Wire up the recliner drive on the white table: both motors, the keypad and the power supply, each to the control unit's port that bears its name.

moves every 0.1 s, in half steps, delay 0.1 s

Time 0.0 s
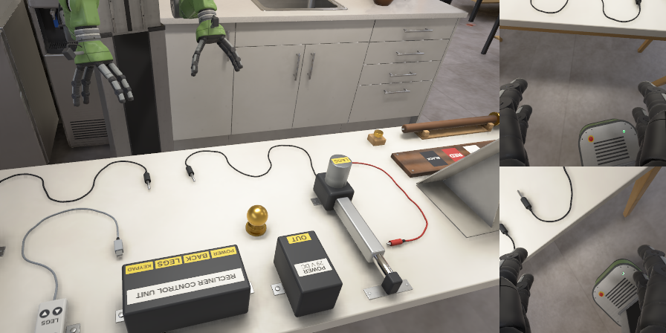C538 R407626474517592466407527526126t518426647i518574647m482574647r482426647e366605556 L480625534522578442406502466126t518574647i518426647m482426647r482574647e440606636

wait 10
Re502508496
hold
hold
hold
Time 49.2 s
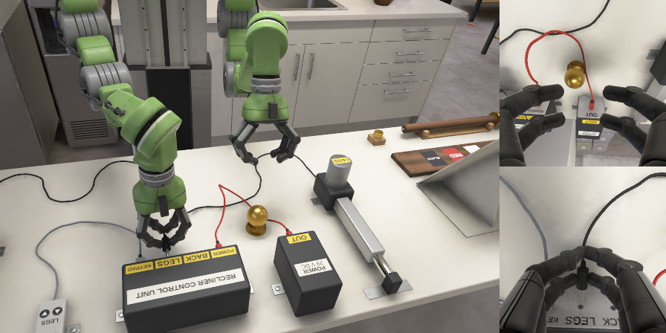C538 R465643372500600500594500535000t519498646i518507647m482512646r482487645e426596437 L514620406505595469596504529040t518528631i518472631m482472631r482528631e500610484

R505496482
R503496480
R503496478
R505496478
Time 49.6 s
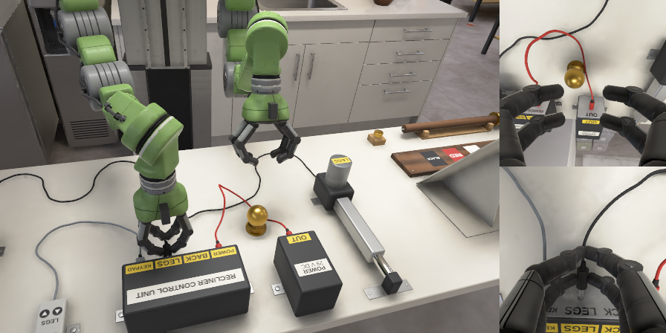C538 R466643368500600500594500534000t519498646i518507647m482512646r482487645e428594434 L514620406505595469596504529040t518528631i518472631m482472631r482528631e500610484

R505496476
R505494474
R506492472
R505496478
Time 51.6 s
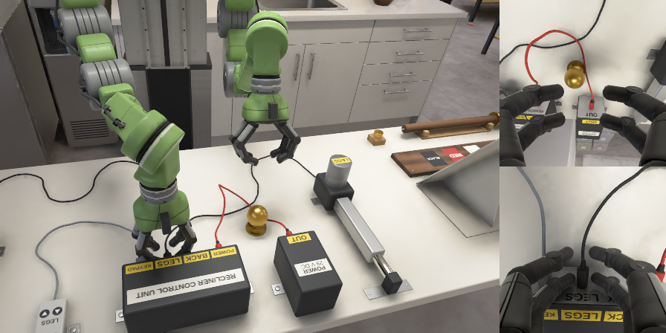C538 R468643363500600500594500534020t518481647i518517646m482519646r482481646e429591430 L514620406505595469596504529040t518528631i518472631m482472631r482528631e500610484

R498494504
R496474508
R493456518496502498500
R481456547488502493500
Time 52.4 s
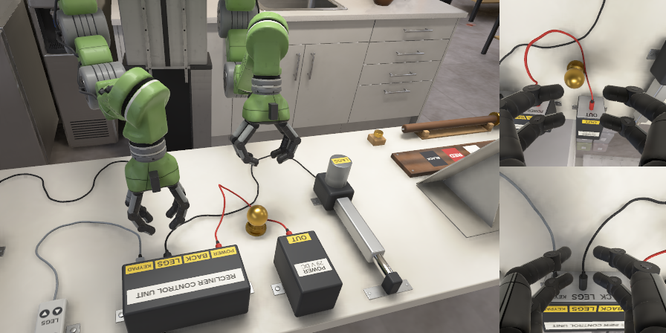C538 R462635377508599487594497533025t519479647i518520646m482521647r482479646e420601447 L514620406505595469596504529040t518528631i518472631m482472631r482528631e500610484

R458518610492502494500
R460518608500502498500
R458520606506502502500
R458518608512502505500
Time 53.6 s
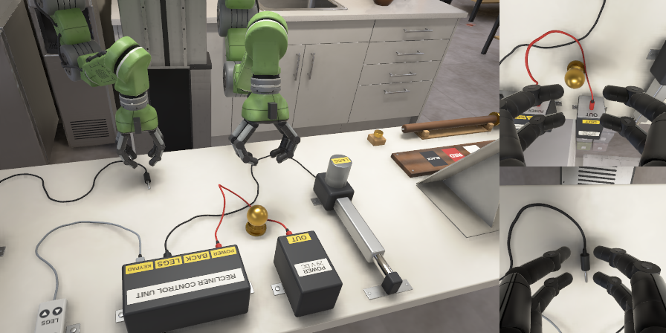C538 R441643434501600499596500529026t519479647i518521646m482521647r482479646e393605490 L514620406505595469596504529040t518528631i518472631m482472631r482528631e500609484

hold
R500502502500498500500
R502516502500496500500
R504532502500494502500
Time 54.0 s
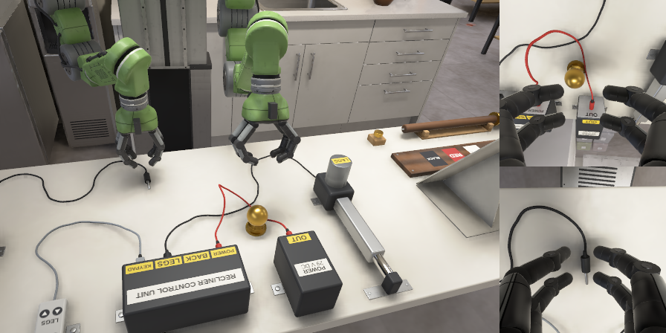C538 R440643434500600500596500529026t519479647i518521646m482521647r482479646e393605490 L514620406505595469596504529040t518528631i518472631m482472631r482528631e500609484

R504536500500494502500e498514502
R502534500500496500500e498512504
R502530502e496510504
R500524502
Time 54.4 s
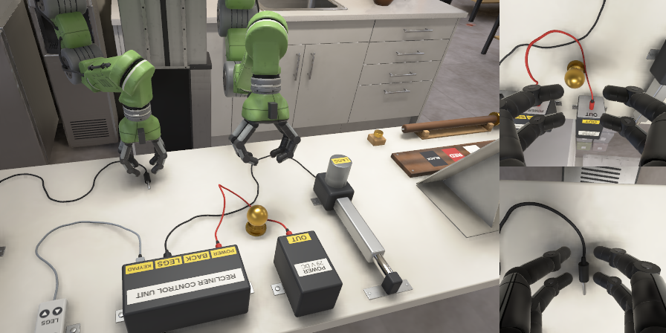C538 R441650434499600500595501533026t519479647i518521646m482521647r482479646e392608490 L514620406505595469596504529040t518528631i518472631m482472631r482528631e500609484

R500514502
hold
Rm500501500
Rt500504500i500498500m500498500r500503500
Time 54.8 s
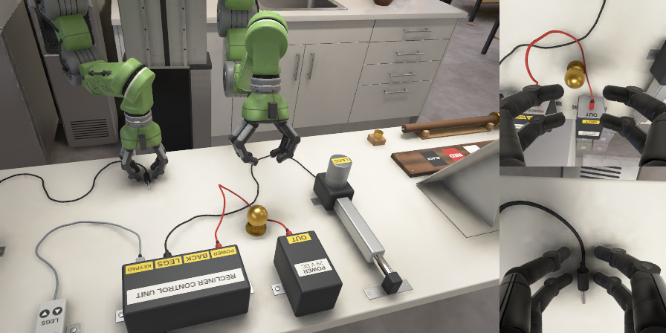C538 R441654434500600500594500533025t519479647i518521646m482520646r482479646e392610490 L514620406505595469596504529040t518528631i518472631m482472631r482528631e500609484

Rt500506500i500495500m500495500r500505500
hold
Rt500506500i500495500m500495500r500505500
Rt500506500i500495500m500495500r500505500
Rt500506500i500495500m500495500r500505500
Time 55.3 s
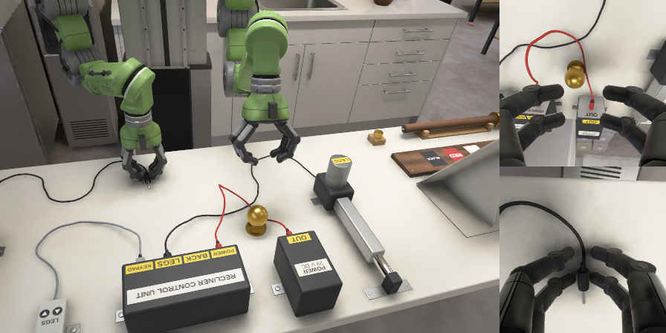C538 R441654434499600500594500533015t519485647i518516646m482516646r482484647e392609490 L514620406505595469596504529040t518528631i518472631m482472631r482528631e500609484

Rt500506500i500495500m500499500r500501500
Rt500506500i500495500m500501500
Rt500506499i500495500r500500499
Ri500495500
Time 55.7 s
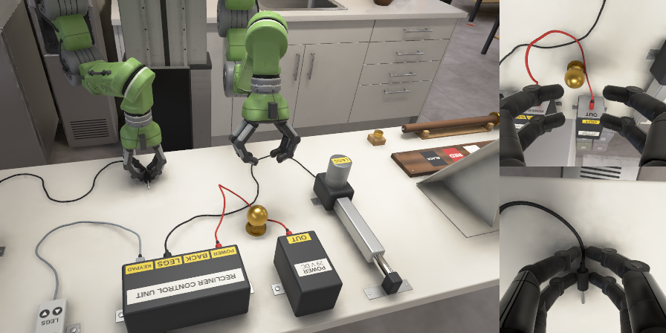C538 R441654434500600500594500533002t519492647i518510647m482514647r482485647e392610490 L514620406505595469596504529040t518528631i518472631m482472631r482528631e500609484

Rt500506500i500495500
Ri500494500
Rt500506499i500493499
Rt500509496i500488495m500490497r500509498
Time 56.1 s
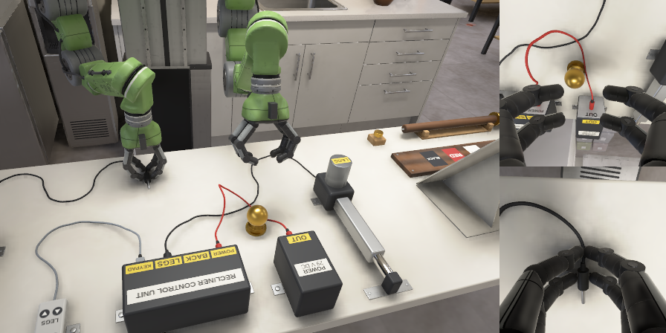C538 R441653434500600500594500533000t519495648i518509648m482515647r482485646e392609490 L514620406505595469596504529040t518528631i518472631m482472631r482528631e500609484

Rt500519489i500473485m500474488r500524489
Rt500528481i500462473m500463478r500536479
R498498502t500530479i500459470m500462475r500538476
R498478502t500530480m500462476r500537477
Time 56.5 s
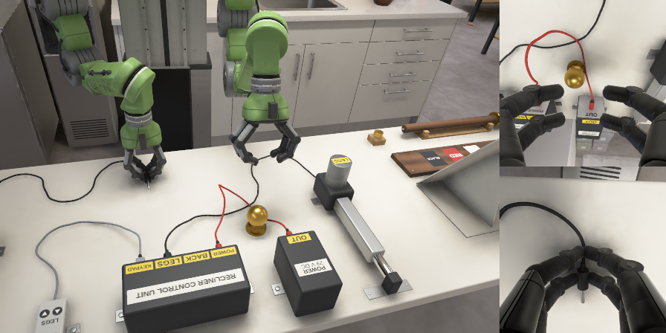C538 R441654434500600500594500533000t519496648i518507647m482512646r482487646e392609490 L514620406505595469596504529040t518528631i518472631m482472631r482528631e500609484

R498456500t499527482i500461471
R500448500m500463476
R500454502
R500472502
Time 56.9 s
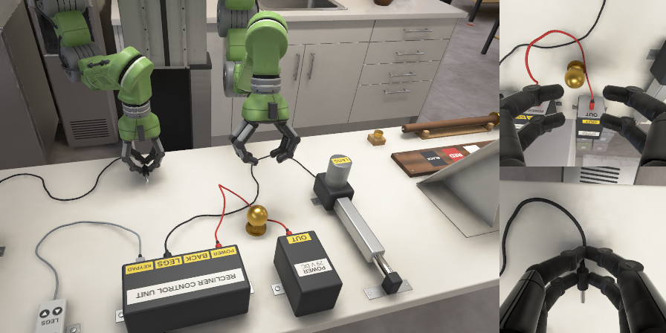C538 R441646434500600500594500533000t519498646i518507647m482512646r482487646e393606490 L514620406505595469596504529040t518528631i518472631m482472631r482528631e500609484

Ri500460471
hold
hold
hold
hold
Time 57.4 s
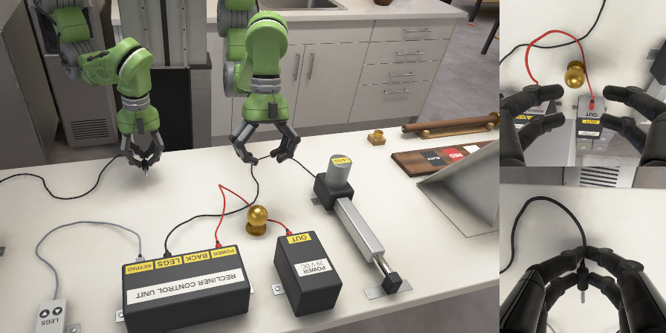C538 R441643434500600500594500533000t519498646i518507647m482512646r482487646e393604489 L514620406505595469596504529040t518528631i518472631m482472631r482528631e500609484

R511492485494500496500
R524484463489500489500
R537478442483502485500
R546474426481502485500e532514464
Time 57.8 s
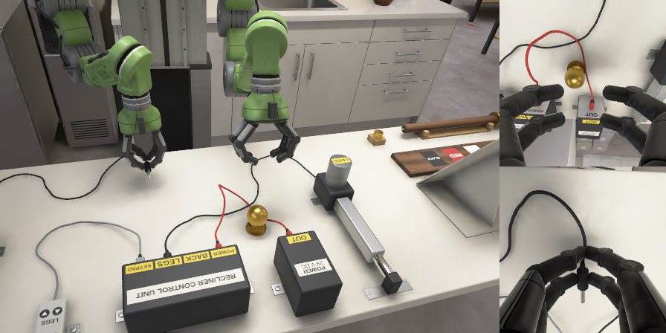C538 R445641429504600495595497533000t519498646i518507647m482512646r482487646e395606487 L514620406505595469596504529040t518528631i518472631m482472631r482528631e500609484

R553478417483502487500
R557482413485502489500
R557490413490502493500
R557496411
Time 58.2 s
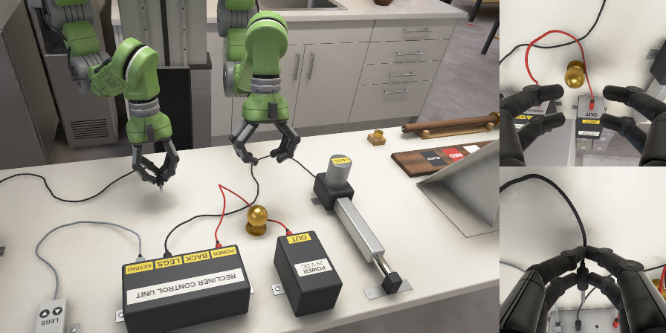C538 R456637411512598484595493532000t519498646i518507647m482512646r482487646e403608477 L514620406506595469596504529040t518528631i518472631m482472631r482528631e500609484

R559506411502502502500
R559512411508502506500
R555520415511502511500
R550524423513502513500
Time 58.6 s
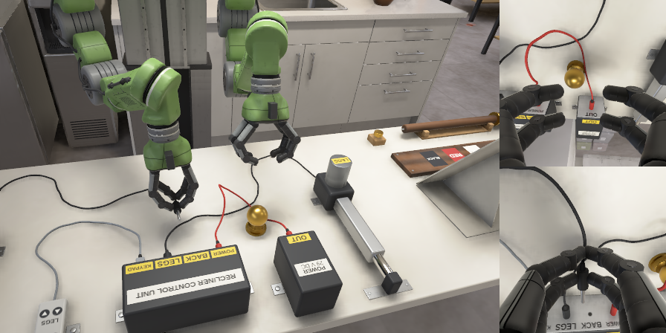C538 R469639392509599488595495530000t519498646i518507647m482512646r482487646e417605459 L514620406506595469596504529040t518528631i518472631m482472631r482528631e500609484

R539520442513502511500
R526512461510502507500
R511504481
R500500496500500500500
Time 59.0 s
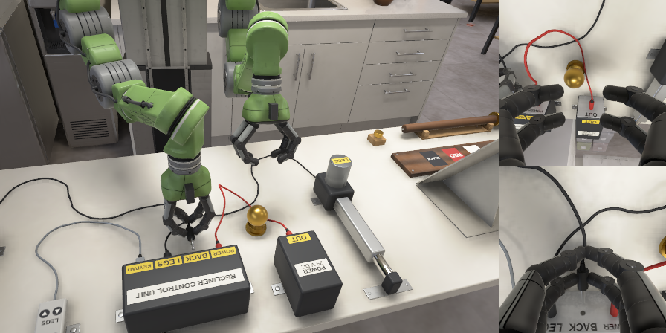C538 R476643380501600497596500529000t519498646i518507647m482512646r482487646e429597443 L514620406505595469596504529040t518528631i518472631m482472631r482528631e500609484

hold
hold
hold
R503502488498500500500
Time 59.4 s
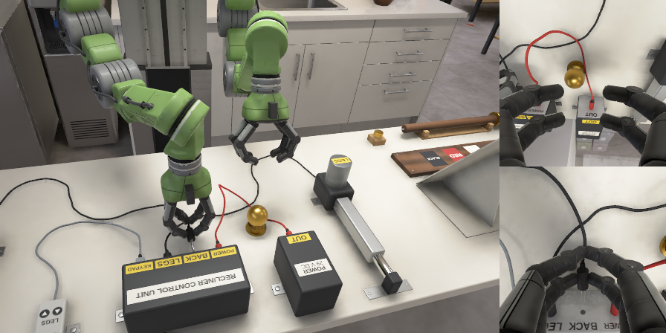C538 R476643380501600497596500529000t519498646i518507647m482512646r482487646e430597442 L514620406505595469596504529040t518528631i518472631m482472631r482528631e500609484

R507502476
R507498474498500500500
R505498478
R503498482
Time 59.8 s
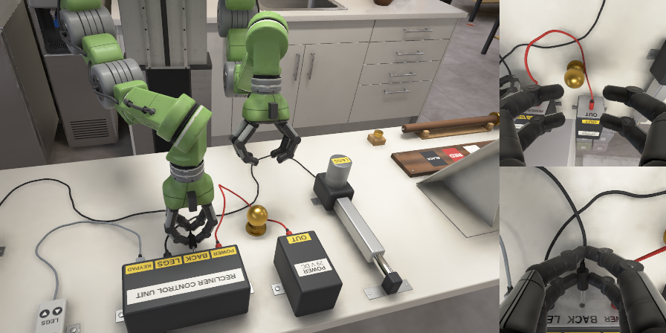C538 R478644375501600496596500529000t519498646i518507647m482512646r482487646e431595439 L514620406505595469596504529040t518528631i518472631m482472631r482528631e500609484

R503496482
R503496480
R505498478
R505498476
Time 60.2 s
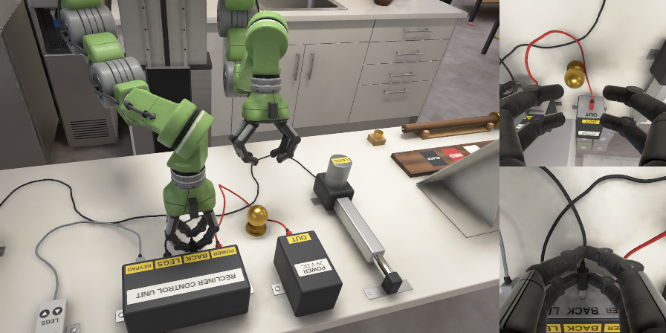C538 R479644372501600496596500529000t519498646i518507647m482512646r482487646e433593436 L514620406505595469596504529040t518528631i518472631m482472631r482528631e500609484

R506494470
R508498472
R508496468
R505496474
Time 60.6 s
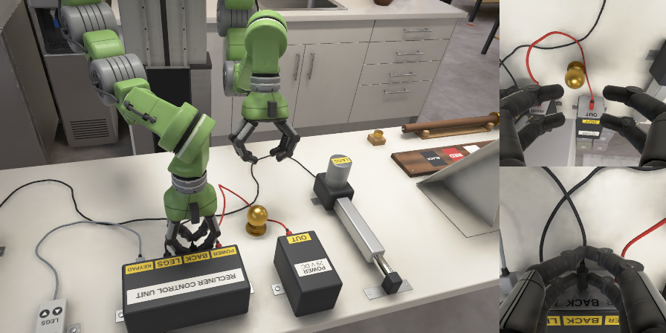C538 R480643368501600496596500528000t519498646i518507647m482511646r482487646e435590432 L514620407506595469596504529040t518528631i518472631m482472631r482528631e500609484

R503496486
hold
hold
R500498498
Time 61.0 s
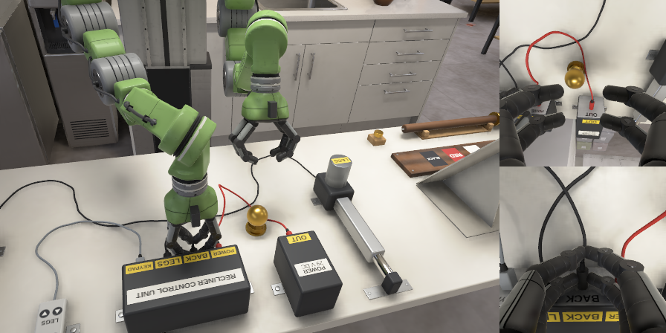C538 R480643367501600497596500528000t519498646i518507647m482511646r482487646e435589431 L514620406505595469596504529040t518528631i518472631m482472631r482528631e500609484

R498500504
R500500506
hold
R500500504
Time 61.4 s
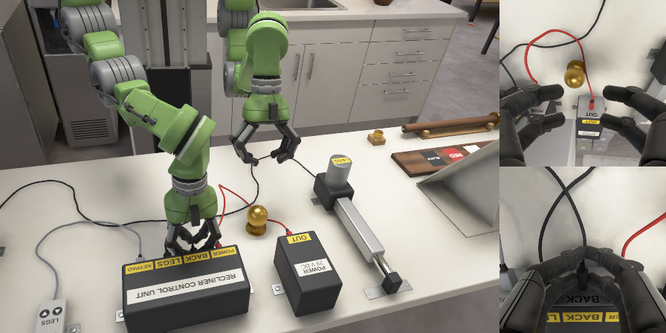C538 R480643367501600496596500529000t519498646i518507647m482511646r482487646e435590432 L514620405505595469596504529040t518528631i518472631m482472631r482528631e500609484

hold
Rt500526482i500460472m500464477
R500500502t500517489i500471481m500473485r500528485
Rt500498497i500493494m500492496r500509496
R500500502t499484500i500511499m500507500r500495500
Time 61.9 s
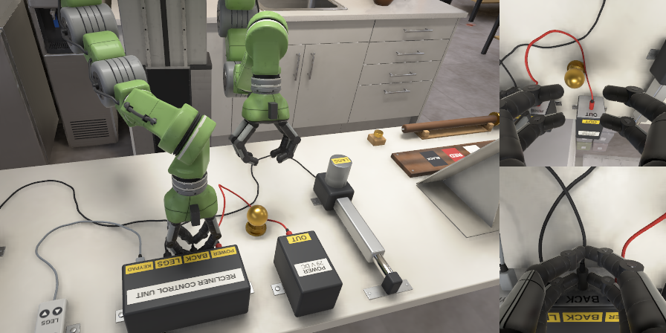C538 R480643367501600496596500529000t519498646i518507647m482512646r482487646e435590433 L514620406505595469596504529040t518528631i518472631m482472631r482528631e500609484

Rt499482501i500514500m500509501r500493501
Rt500484502i500517502m500510501r500493501
Rt500494501i500508501m500505501
Ri500502500r500499500
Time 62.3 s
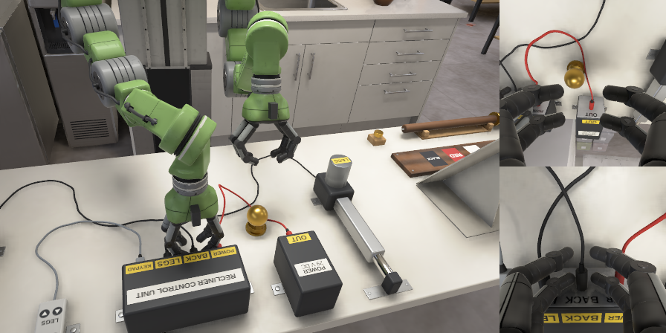C538 R480644367501600496596500529022t518480647i518519646m482519646r482481647e435590433 L514620406505595469596504529040t518528631i518472631m482472631r482528631e500609484

Rt500501500i500499500m500499500
R498494502
R496476506i500499500
R491454516496500498500
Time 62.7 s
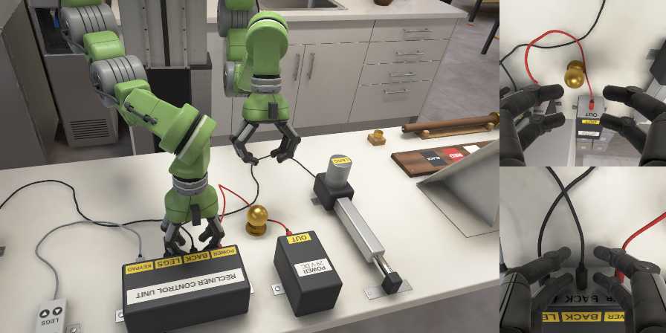C538 R480643367501600496596500529025t518479647i518521647m482520647r482479647e435590433 L514620406505595469596504529040t518528631i518472631m482472631r482528631e500609484

R480442533490500491500
R467442550483500485500t500498500i500502500m500503500r500498500
R452454567477500483500t500493500i500508500m500508500r500492500
R441464581477500483500
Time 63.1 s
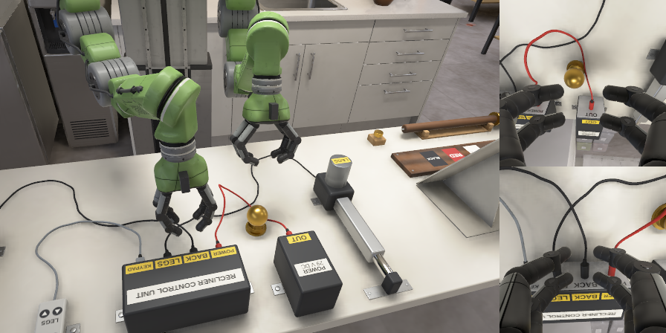C538 R476631375509599486596496529027t518478647i518521647m482521647r482479647e429595440 L514620406505595469596504529040t518528631i518472631m482472631r482528631e500609484

R437468589483500485500
R437468589489500489500i500502500r500498500
R439470585494500496500
R444474577
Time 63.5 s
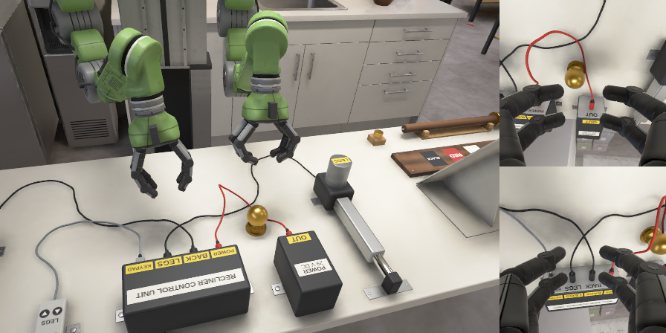C538 R463624392519594473595489530039t518473647i518528647m482528647r482472647e415605461 L514620406505595469596504529040t518528631i518472631m482472631r482528631e500609484

R456480562
R469486544
R485492523
hold
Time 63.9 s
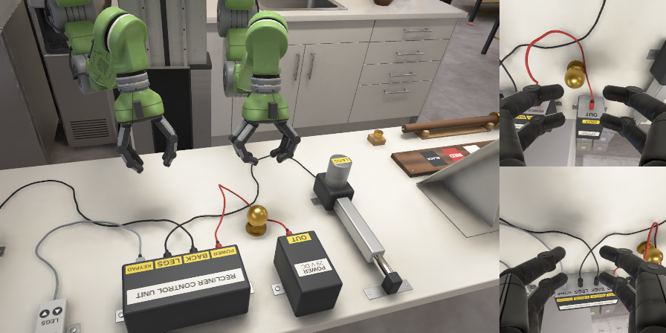C538 R455620404519594473595489530039t518473647i518528647m482528647r482472647e407605472 L514620406505595469596504529040t518528631i518472631m482472631r482528631e500609484

hold
hold
hold
hold
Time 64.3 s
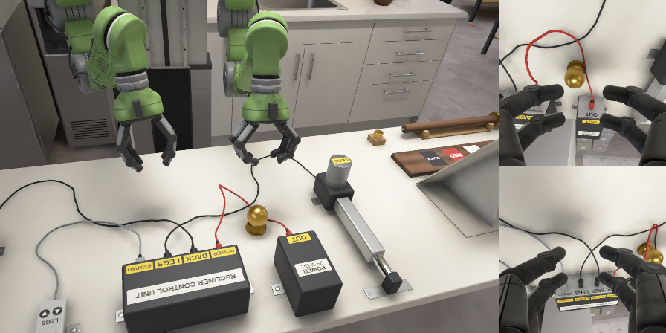C538 R455620404519595474595490530039t518473647i518528647m482528647r482472647e406605472 L514620406505595469596504529040t518528631i518472631m482472631r482528631e500609484

hold
hold
hold
hold
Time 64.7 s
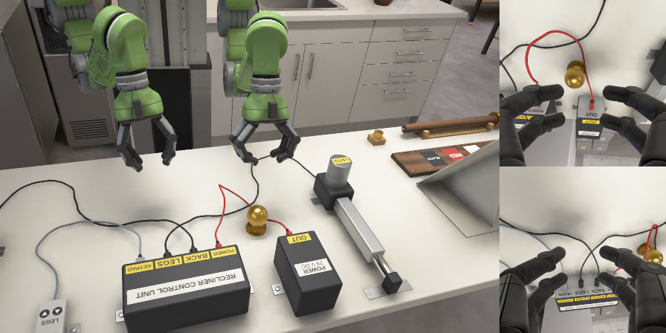C538 R455620404519595474595490530039t518473647i518528647m482528647r482472647e406605472 L514620406505595469596504529040t518528631i518472631m482472631r482528631e500609484

hold
hold
hold
hold
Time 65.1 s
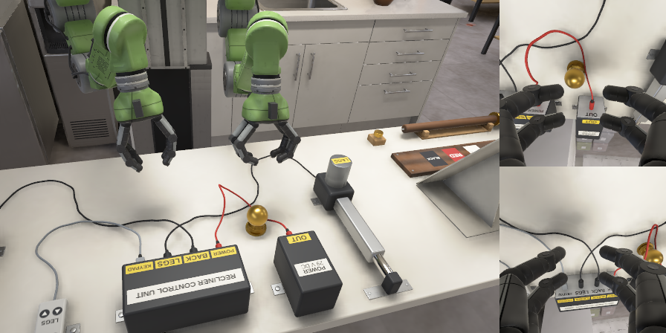C538 R455620404519595474595490530039t518473647i518528647m482528647r482472647e406605472 L514620406505595469596504529040t518528631i518472631m482472631r482528631e500609484

hold
hold
hold
hold
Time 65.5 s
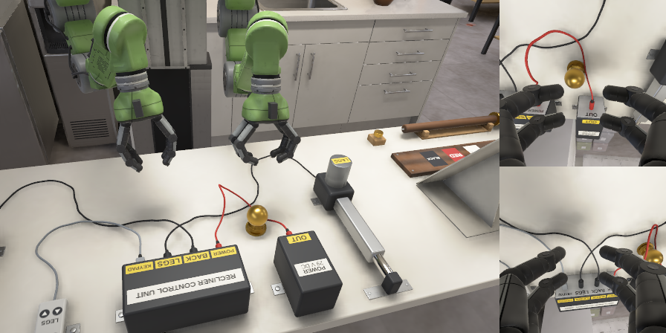C538 R455620404519595474595490530039t518473647i518528647m482528647r482472647e406605472 L514620406505595469596504529040t518528631i518472631m482472631r482528631e500609484

done
